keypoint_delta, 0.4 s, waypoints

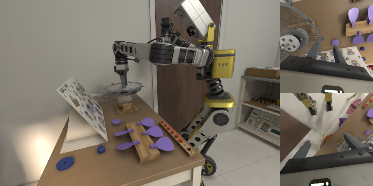R 178 29 976, 0 100 0, -39 0 -92, 110. L -99 168 768, 2 100 0, -10 0 -100, 47. Base. Camera 371, -2 28 96, 100 6 0

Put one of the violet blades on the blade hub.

L520576376519499516491500489 B500500500
